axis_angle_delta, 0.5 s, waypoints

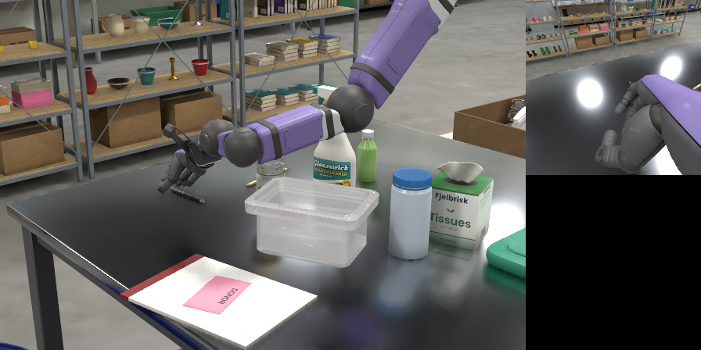R 356 504 94, 43 47 -77, 74 -67 1, 9, tips 17 27 103, 18 68 105, 6 36 87, -9 31 78, -18 32 70. Base. Camera -1007 1379 705, 71 -61 -34, -66 -76 -1

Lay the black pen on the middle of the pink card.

position: 8.9 -12.7 -5.7; rotation: -0.55 0.66 -0.51 23.3; gripper: 1.1; thumb: -0.1 0.0 0.0; index: 0.0 0.1 0.0; middle: 0.0 0.1 0.0; ring: 0.0 0.0 0.0; little: 0.0 0.0 0.1
